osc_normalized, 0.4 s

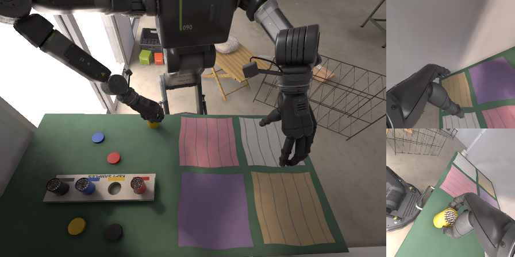R 242 -233 880, 0 -1 -100, 31 95 -1, 38, tips 15 16 125, 24 70 126, 6 68 126, -10 40 60, -21 39 55. L 577 59 1136, 0 0 -100, -100 0 0, 96, tips 15 12 123, 21 -106 124, 4 -106 125, -13 -107 122, -28 -104 102. Base. Camera 739 -220 1529, -52 19 -83, 26 96 6

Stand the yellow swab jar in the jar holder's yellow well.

[0.001, -0.001, 0.105, 0.000, 0.000, 0.000, 0.53, 0.000, 0.000, 0.000, 0.000, 0.000, 0.000, 0.000, 0.000, 0.000, 0.001, 0.005, -0.018, -0.007, 0.007, -0.020, 0.000, 0.000, 0.000, 0.000, 0.000, 0.000, -1.00, 0.000, 0.000, 0.000, 0.000, 0.000, 0.000, 0.000, 0.000, 0.000, 0.000, 0.000, 0.000, 0.000, 0.000, 0.000, 0.000, 0.000, 0.000]
